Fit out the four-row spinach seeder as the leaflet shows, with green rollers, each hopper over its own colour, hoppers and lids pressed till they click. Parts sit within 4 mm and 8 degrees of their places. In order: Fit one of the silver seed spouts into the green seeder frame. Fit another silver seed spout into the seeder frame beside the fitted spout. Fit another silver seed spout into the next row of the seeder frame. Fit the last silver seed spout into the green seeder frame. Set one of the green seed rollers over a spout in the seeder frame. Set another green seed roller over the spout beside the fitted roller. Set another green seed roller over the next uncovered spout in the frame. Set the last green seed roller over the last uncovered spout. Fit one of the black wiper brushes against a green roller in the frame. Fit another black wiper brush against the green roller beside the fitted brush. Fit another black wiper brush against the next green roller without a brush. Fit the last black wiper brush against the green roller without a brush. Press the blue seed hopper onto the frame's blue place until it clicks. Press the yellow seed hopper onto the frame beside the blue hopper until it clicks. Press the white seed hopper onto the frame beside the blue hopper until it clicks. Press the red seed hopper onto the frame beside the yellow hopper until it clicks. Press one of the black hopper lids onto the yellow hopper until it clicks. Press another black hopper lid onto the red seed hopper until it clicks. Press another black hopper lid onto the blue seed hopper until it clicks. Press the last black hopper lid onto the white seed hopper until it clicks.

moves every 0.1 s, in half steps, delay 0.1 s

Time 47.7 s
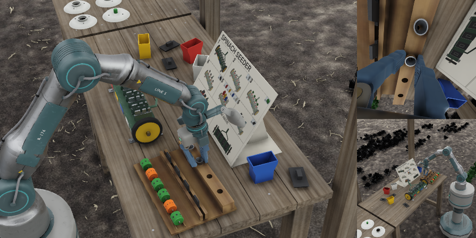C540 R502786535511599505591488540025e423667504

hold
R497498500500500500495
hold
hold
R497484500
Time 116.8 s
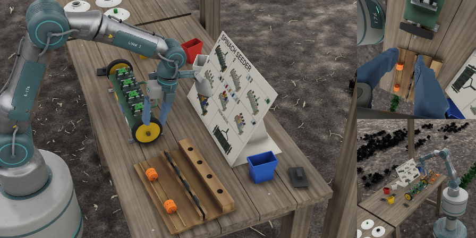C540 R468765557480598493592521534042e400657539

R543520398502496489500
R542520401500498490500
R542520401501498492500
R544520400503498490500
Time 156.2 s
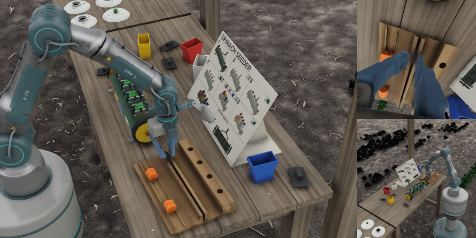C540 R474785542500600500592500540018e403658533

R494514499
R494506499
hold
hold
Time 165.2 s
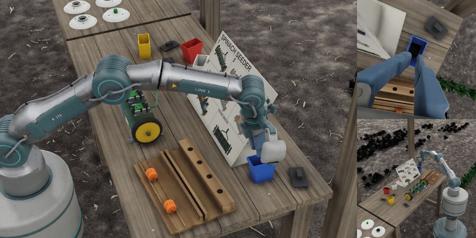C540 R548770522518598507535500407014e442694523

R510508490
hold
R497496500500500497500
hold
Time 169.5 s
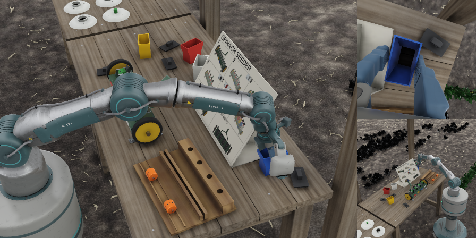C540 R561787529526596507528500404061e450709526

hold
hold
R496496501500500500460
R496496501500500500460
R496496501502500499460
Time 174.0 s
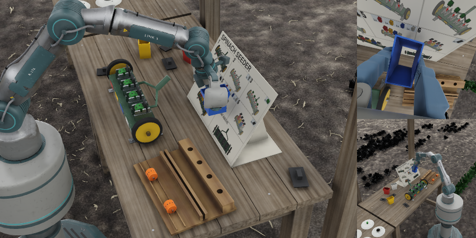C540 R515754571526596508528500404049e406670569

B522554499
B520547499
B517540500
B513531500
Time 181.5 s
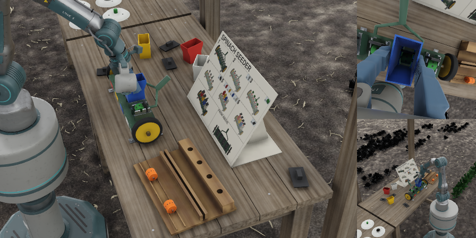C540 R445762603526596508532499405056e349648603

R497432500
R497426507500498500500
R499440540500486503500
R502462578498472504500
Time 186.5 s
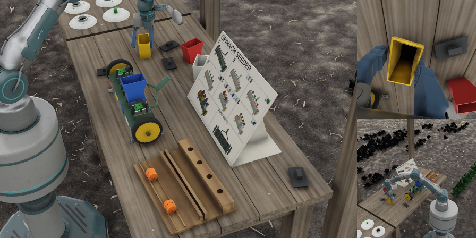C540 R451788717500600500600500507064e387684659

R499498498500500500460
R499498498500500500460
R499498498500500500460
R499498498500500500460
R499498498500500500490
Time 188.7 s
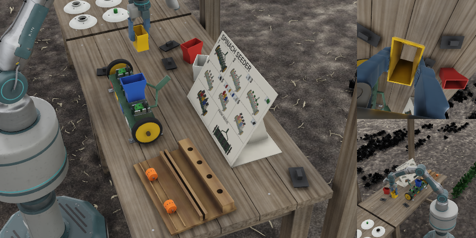C540 R448768702501600500592499540049e379670647

R487466438498462501500
R486470439500464500500
R486470439500464500500
R486470439498464501500
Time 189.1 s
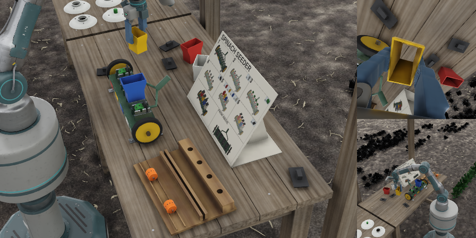C540 R445761689501600500577499564049e374663638

R486472436498464501500
R486474436500462500500
R486476436500462500500
R486476436498464501500
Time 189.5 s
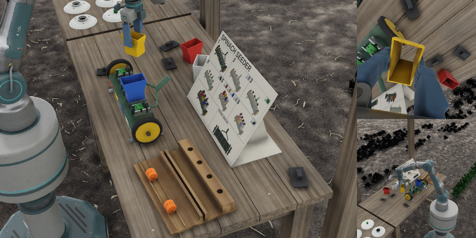C540 R442756676500600501556499583049e368657630

R486476436498464501500
R485476434500464500500
R485476434500464500500
R485476434497462500500
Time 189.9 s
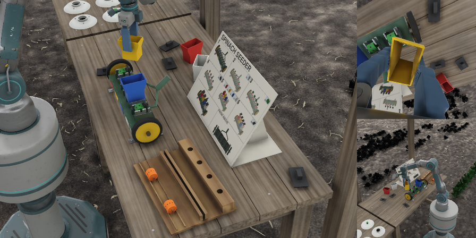C540 R440751662500600501532499595049e362653622

R486478436497462500500
R485482437498464501500
R486486439500464500500
R487496441500464500500
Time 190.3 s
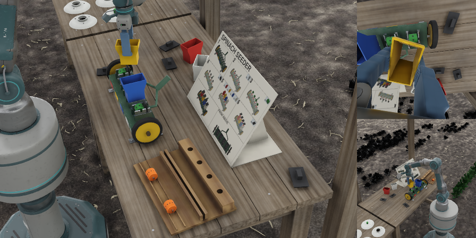C540 R437748649500600500504500600049e355650616

R485504442498464501500
R487514448497466500500
R489518454497468500500
R492516464500476500500
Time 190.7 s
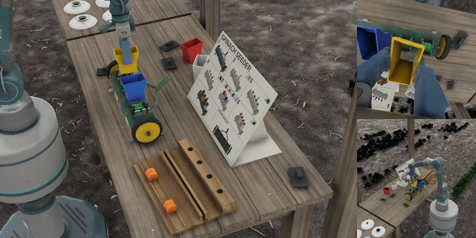C540 R434750637500600500478500597049e351649612

R494512477500486500500
R495506489499494498500
hold
hold
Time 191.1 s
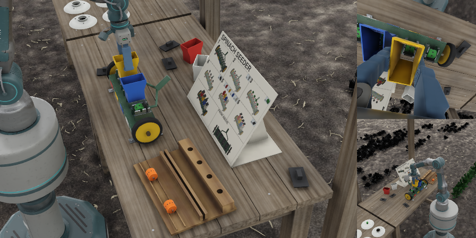C540 R433753633500600500468500595049e350648610

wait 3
R497496502
hold
hold
R497498500
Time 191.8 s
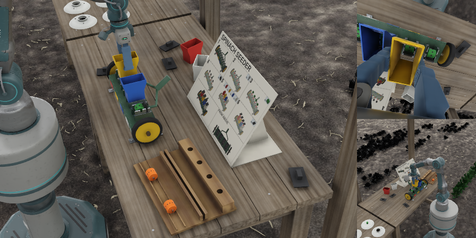C540 R433752633500600500468500595049e350648610

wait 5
R499506498
R499516498
R499522498
R499522498
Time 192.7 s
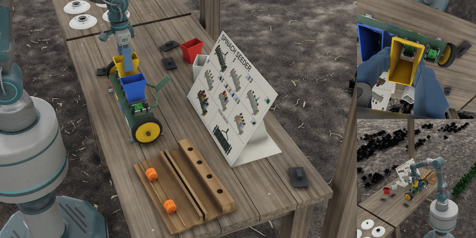C540 R433754633500600500468500595049e351649611

R497522500
R497520500
R497518500
R497516500
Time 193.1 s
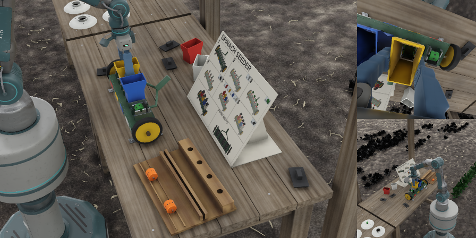C540 R434760633500600500468500595049e353649611

R497518500
R497518500
R497518500
R497518500
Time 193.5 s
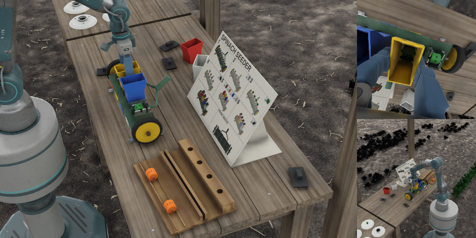C540 R434764633500600500468500595049e355650612

R497526500
R497530500
hold
hold
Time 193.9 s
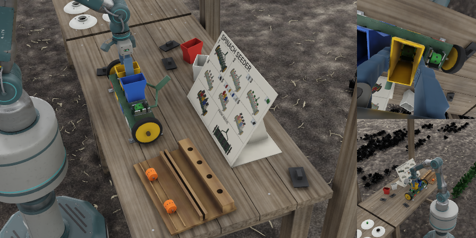C540 R434764633500600500468500595049e356650612

R497514500
R497498500
R497494500
hold
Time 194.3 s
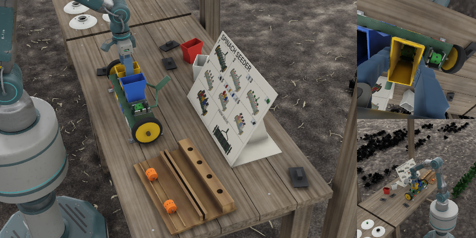C540 R434764633500600500468500595049e356650612

hold
R497496500
R497500500
hold
hold
R497502500500500500510
R497502500500500500507
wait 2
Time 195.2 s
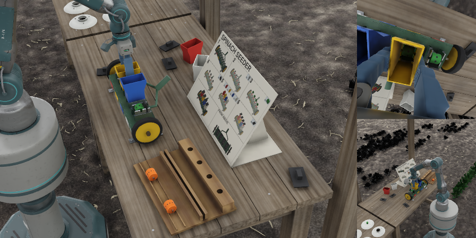C540 R434764633500600500468500595057e356650612

hold
hold
R496492501
R495482503
R497464502
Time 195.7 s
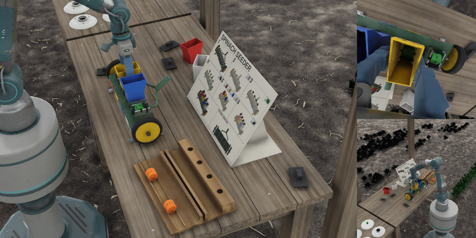C540 R433764633500600500468500595056e355650612

R498448501
R498434501
R502428503500498500500
R528440519500486500500
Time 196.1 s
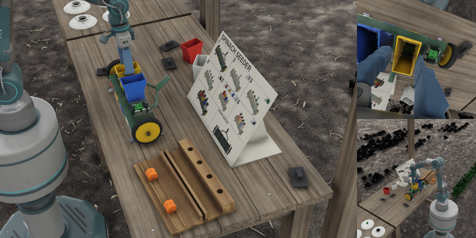C540 R433754634500600500468500595056e351649611

R558464537500472500500
R579496549500464500500
R585520550500462500500
R585532550500462500500
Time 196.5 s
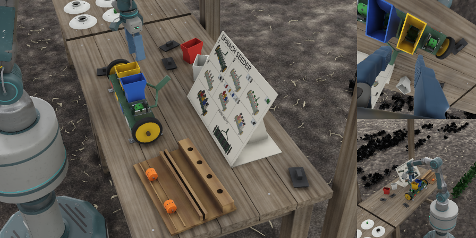C540 R444746640500600500453500588056e359651614

R585538550500462500500
R584542553502462499500
R584542553500464497500
R584542553500464497500
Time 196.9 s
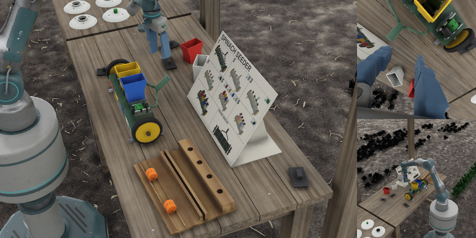C540 R463754651499600500430499571056e378661622

R584542553500462497500
R586542551502462499500
R585542550502462499500
R578542547500464497500
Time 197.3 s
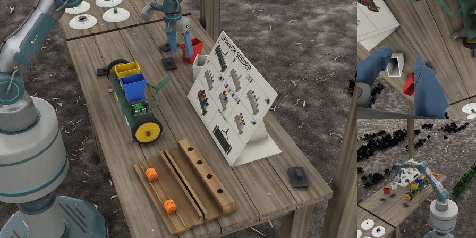C540 R482763662499600500413499550056e396676630

R569540544500468497500
R549532531500476497500
R530524518502486499500
R510510507502494499500
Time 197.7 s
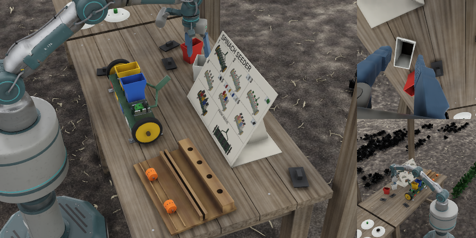C540 R497772670499600499404499528056e409695637

R502502503500498497500
hold
R497496500
hold
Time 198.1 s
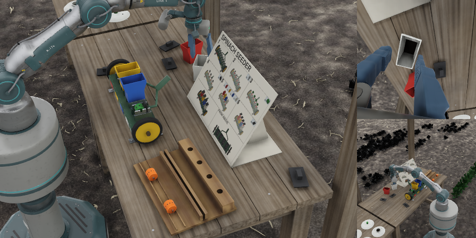C540 R499773672500600500403500525056e411698637

hold
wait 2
R493502497500500500508
R489506495
R492508496
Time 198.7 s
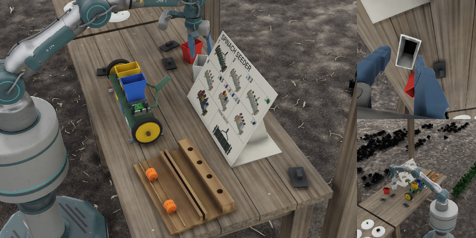C540 R499774671500600500403500525064e411697637

R494512499
R497526500
R497538500
R497544500
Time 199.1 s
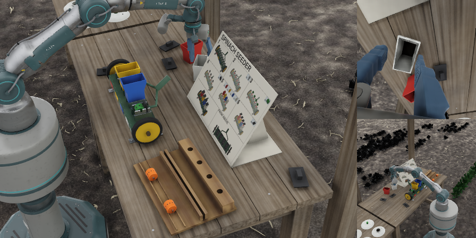C540 R498779671500600500403500525064e411697637

R497540500
R500530500
R502518499
hold
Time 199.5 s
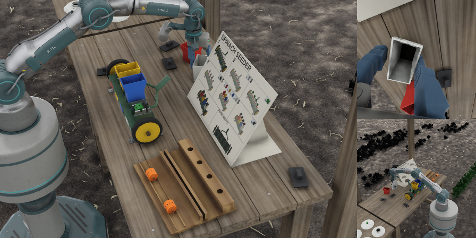C540 R499787671500600500403500525064e412700638

hold
hold
hold
R497498500500502500460
R497498500500502500460
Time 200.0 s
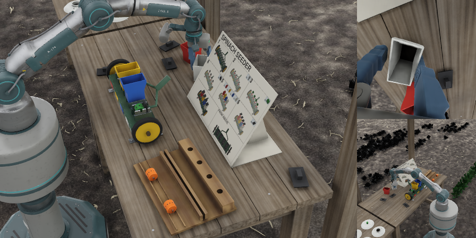C540 R499788671500600500403500525064e412700638

R497498500500500500460
R496496501500498500460
R496496501500500500490
R497496500500500500490
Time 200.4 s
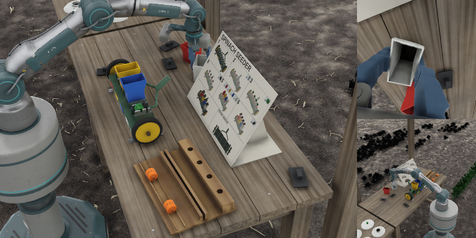C540 R499788671500600500403500525049e413701638

R497496500500500500490
hold
hold
hold
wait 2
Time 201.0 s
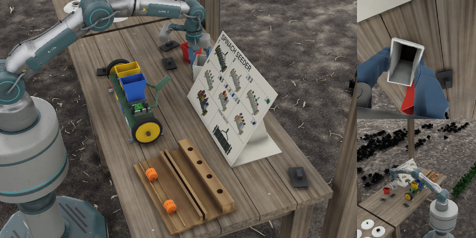C540 R499788671499600500403499526049e413701638

R497486500
R497470500
R497448500
R494432495499502498500
R480422475499510498500
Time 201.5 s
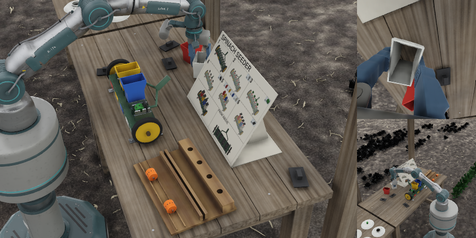C540 R499782671499600500403499526049e412699637

R463422452500518500500
R453422435500524500500
R452422429500526500500
R451424425500528500500
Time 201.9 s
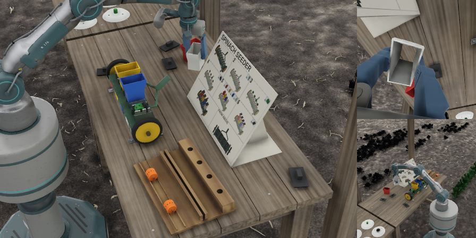C540 R493767662500600500407500537049e404685631

R451430422500528503500
R452436416500528503500
R453442413498528501500
R452446409498528501500
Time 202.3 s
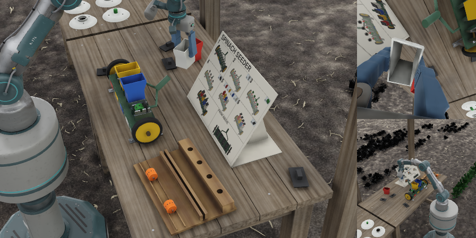C540 R483752645500600501417500555049e392670621

R452452406498528501500
R452458402498526501500
R453464401498526501500
R451472400500528500500
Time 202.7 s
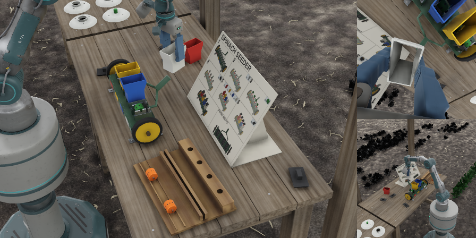C540 R473742625500600500430500571049e380660612

R444484402498530501500
R433504410498532501500
R430524422497534500500
R428544441497532500500
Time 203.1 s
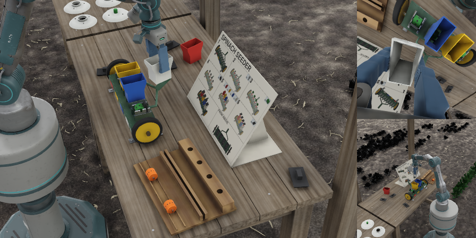C540 R461740605500600501447499585049e369654605

R432554460498528501500
R448548478500520500500
R466532490500512500500
R483512497
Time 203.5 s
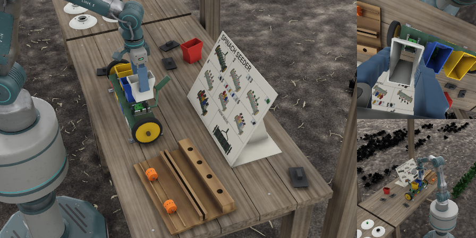C540 R448750595500600500466500594049e360651602

R494502499498502501500
hold
R497496500500500500500
R496496501
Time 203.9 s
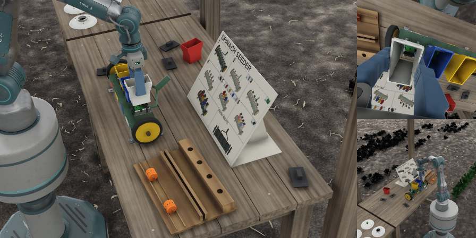C540 R446753595500600500468500595049e360651602

hold
hold
hold
R496504501
R495514503
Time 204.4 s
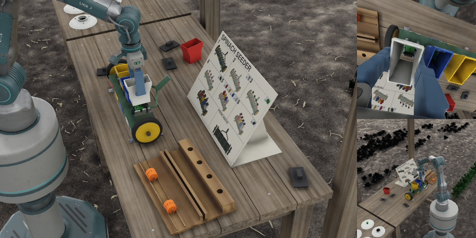C540 R446753595500600500468500595049e359651602

R497520502
R498520501
R497520500
R496520501
